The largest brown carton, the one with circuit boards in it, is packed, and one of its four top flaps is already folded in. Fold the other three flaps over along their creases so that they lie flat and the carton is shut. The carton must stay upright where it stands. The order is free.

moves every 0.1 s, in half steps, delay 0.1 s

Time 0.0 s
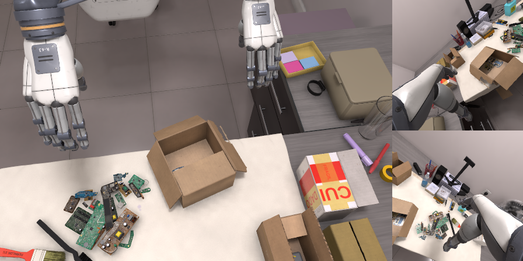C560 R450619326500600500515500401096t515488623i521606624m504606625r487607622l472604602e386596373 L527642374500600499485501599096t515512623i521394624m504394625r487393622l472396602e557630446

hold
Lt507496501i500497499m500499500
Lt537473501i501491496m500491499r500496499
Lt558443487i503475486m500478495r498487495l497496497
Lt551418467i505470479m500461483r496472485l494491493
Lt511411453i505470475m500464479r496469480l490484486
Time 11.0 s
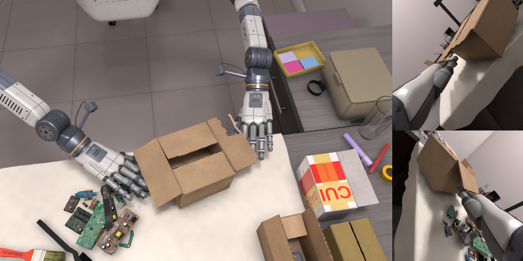C560 R452702328525592471587465465028t556603574i527641600m504653603r483644597l460622587e369633380 L536703359508591460517538591028t556396574i527359600m504347602r482356598l461379587e532665467

R511436505m501501498 L491436494500500498500
R528438511499498504500 L477434484503506495500
R543446517498496510500m500500501 L464442477506512491500t502500500
R554462521495494513500t503499500 L456462471509514488500t500499500
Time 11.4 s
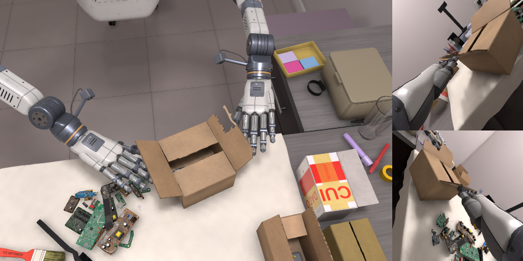C560 R455689329524593471587466465028t556603574i527641601m504653601r483644597l461622587e368625379 L534690358509592461519537591029t556396574i527359600m505346602r482356598l461379587e534664465

R556486522495494513500t500501500i500503496 L454484468512516486500i500498497
R551508519497494512500 L458504471512516486500
R543520517498494510500 L466518477509514490500t501501500
R528518511 L477518484505508495500t500500501
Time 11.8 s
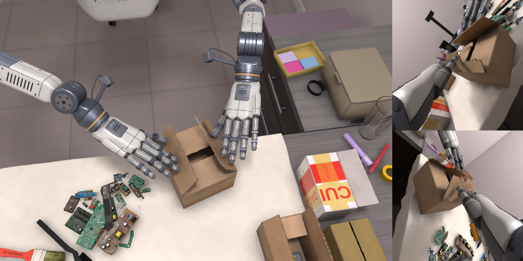C560 R466685333517594469592474470028t557604574i526641601m504653602r483644597l461622587e375624375 L524686351515593467533527591028t556396574i526359601m505346602r482356598l461378587e537663453

R518510509500498502500 L482514489
R507508504 L491514496
R502510500 L498512500
R500508500 L500508502
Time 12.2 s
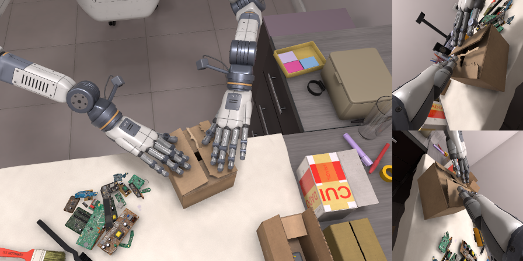C560 R471688335515594469593476472028t556604574i526641600m504653602r483644597l461622587e380626374 L521689349516594469536524590028t556396575i526359601m505346602r482356598l461378587e535664449

hold
L500500500
hold
hold
R500506500 L500502500
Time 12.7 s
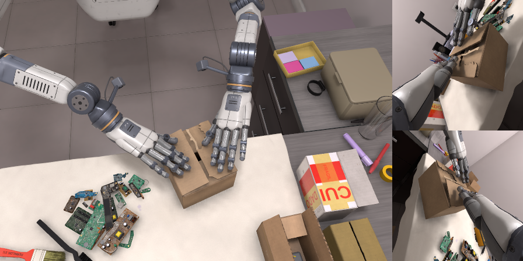C560 R471689335515594469593476472028t556604574i526641600m504653602r483644597l461622587e380627374 L521690349516594469536524590028t556396575i526359601m505346602r482356598l461378587e535665450

R500510500
R500508500 L500502500
R500500500 L500498500
R496478501 L501480502
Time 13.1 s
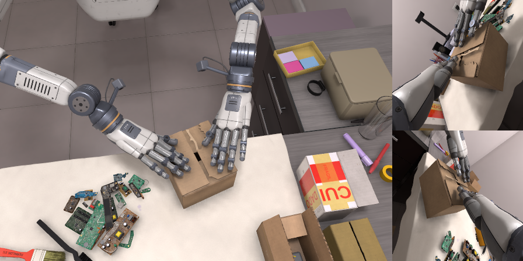C560 R471691335515594469593476472028t556604574i526641600m504653602r483644597l461622587e380628374 L521690349516594469536524590028t556396575i526359601m505346602r482356598l461378587e535665450

R485456501 L508456510
R460438503 L523438532
R438432508 L534434554e535464543
R434444509 L536444556e527466550
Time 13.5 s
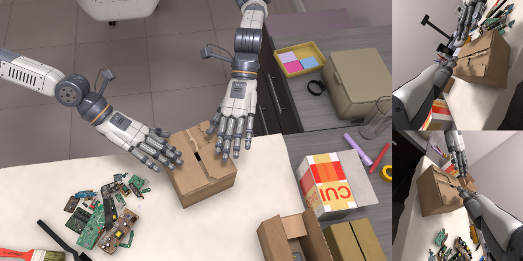C560 R465680336515594469593476472028t556604574i526641600m504653602r483644597l461622587e375621374 L524680354516594469536524590028t556396575i526359601m505346602r482356598l461378587e539661452

R438466508500500500500e453450524 L533464551e517472549
R443476505e459452525 L532476547e511478548
R443474507 L531476549e503484548
R438476510 L534476554
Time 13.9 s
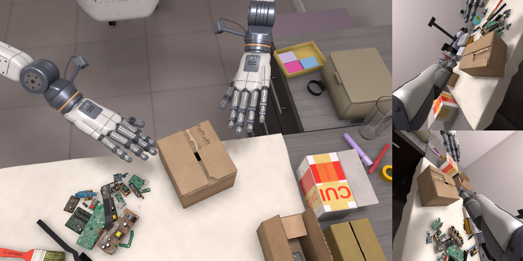C560 R451672337515594468593476472028t556604574i526641600m504653602r483644597l461622587e363610380 L531672365515594468536524590028t556396575i526359601m505346602r482356598l461378587e543655463

R438478508 L534478554
R464488506 L521488534
R487496501
hold
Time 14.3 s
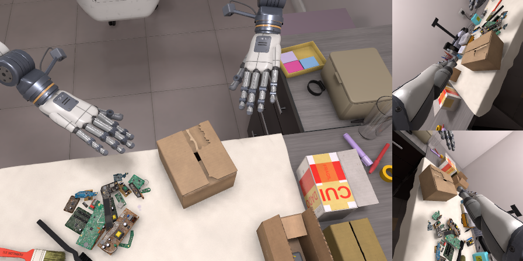C560 R441669339515594468593475472028t556604574i526641600m504653602r483644597l461622587e355604387 L537668374516594468536524590028t556396575i526359601m505346602r482356598l461378587e541654472

hold
hold
hold
hold
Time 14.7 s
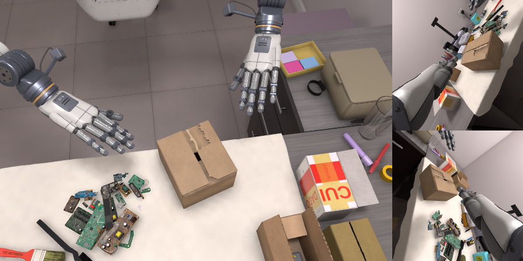C560 R441669339515594468593476472028t556604574i526641600m504653602r483644597l461622587e355603387 L536669374516594469536524590028t556396575i526359601m505346602r482356598l461378587e541653472

hold
hold
hold
hold
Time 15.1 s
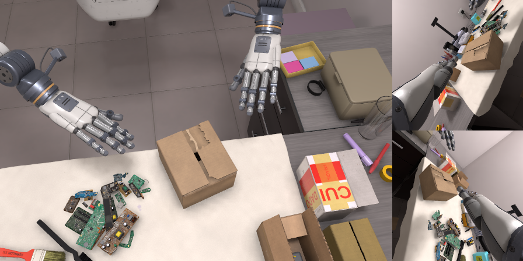C560 R441669339515594468593476472028t556604574i526641600m504653602r483644597l461622587e356603387 L537669374516594469536524590028t556396575i526359601m505346602r482356598l461378587e541653472

done
